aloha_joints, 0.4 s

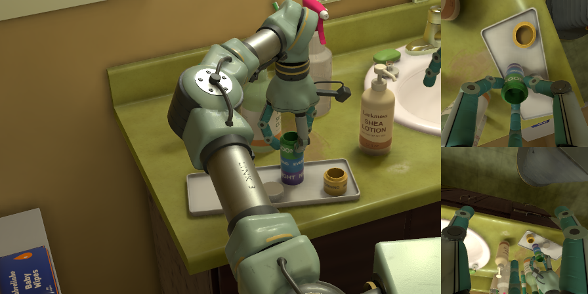R joints 124 23 -88 89 -107 132 112, 442 -94 256, 0 0 -100, 0 100 0, 142, tips 0 -82 147, 71 41 147, -71 41 147. L joints 110 20 -110 63 -101 105 -162, 610 158 85, 1 0 -100, -98 -21 -1, 36, tips 0 25 145, 19 -16 144, -25 -11 145. Torso joints 246. Base. Camera -518 310 853, 83 -1 -56, -6 -100 -6
[1.920, 0.348, -1.918, 1.103, -1.763, 1.840, -2.821, 0.25, 0.000, 0.025, 0.145, 0.019, -0.016, 0.144, -0.025, -0.011, 0.145, 2.166, 0.406, -1.543, 1.550, -1.862, 2.309, 1.952, 1.00, 0.000, -0.082, 0.147, 0.071, 0.041, 0.147, -0.071, 0.041, 0.147, 0.246, 0.000, 0.000, 0.000]

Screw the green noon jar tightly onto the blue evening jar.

[1.931, 0.350, -1.922, 1.118, -1.763, 1.848, -2.798, 0.30, 0.000, 0.030, 0.145, 0.023, -0.018, 0.144, -0.028, -0.013, 0.145, 2.169, 0.408, -1.539, 1.556, -1.860, 2.311, 1.957, 1.00, 0.000, -0.082, 0.147, 0.071, 0.041, 0.147, -0.071, 0.041, 0.147, 0.246, 0.000, 0.000, 0.000]
